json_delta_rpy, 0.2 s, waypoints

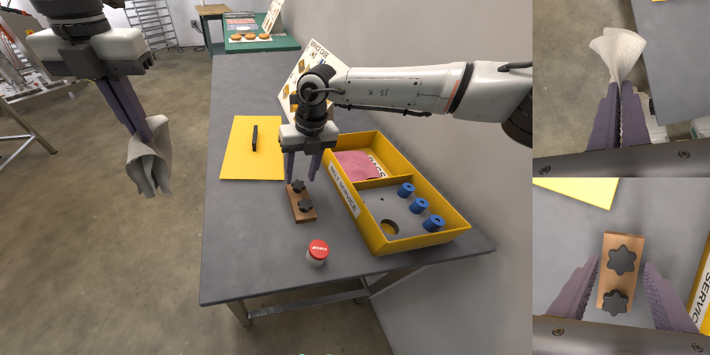R 527 -96 86, 0 0 -100, 16 -99 0, 56. L 469 243 273, 0 0 -100, 5 -100 0, 4. Base. Head 0 48. Camera 149 0 503, 67 0 -74, 0 -100 0

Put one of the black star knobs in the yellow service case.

{"right": {"position": {"x": 0.1, "y": -0.1, "z": -22.2}, "rotation": {"roll": 0.1, "pitch": -0.3, "yaw": -0.1}}, "left": {"position": {"x": -0.1, "y": 0.1, "z": 0.1}, "rotation": {"roll": 0.2, "pitch": 0.3, "yaw": -0.3}, "grip": 0.00}, "base": {"forward": -0.5, "left": 0.1, "turn_left": 0.0}}
